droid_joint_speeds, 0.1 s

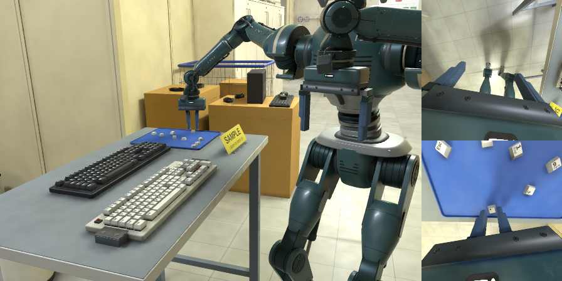R joints 56 123 -101 94 -71 50 -75, 97 -658 32, 0 0 -100, 61 -79 0, 23. L joints 101 38 -88 92 -81 98 -125, 489 170 228, 0 0 -100, 0 -100 0, 110. Torso joints 388. Base. Camera 1171 509 419, -68 -68 -28, -70 72 -3

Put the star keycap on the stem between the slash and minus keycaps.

[0.02, -0.09, -0.13, -0.06, 0.01, -0.12, -0.01, 0.79, 0.00, 0.00, 0.00, 0.00, 0.00, 0.00, 0.00, 0.00, 0.000, 0.000, 0.000, 0.00]
